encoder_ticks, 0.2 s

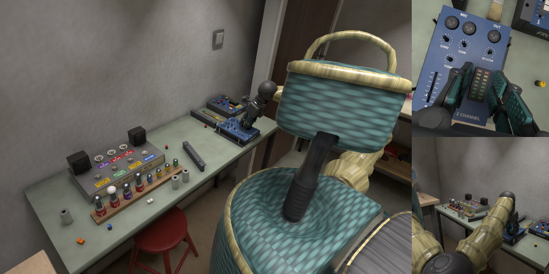R joints 126 85 63 120 89 78 25, 637 -480 65, 34 6 -94, 17 -98 0, 37. Torso joints 484. Base. Camera -89 347 741, 64 -50 -59, -59 -81 5
3480,3011,2768,3412,3057,2932,2336,37,484,0,0,2048

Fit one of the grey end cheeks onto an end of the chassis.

3493,3005,2776,3406,3071,2948,2335,37,484,0,0,2048
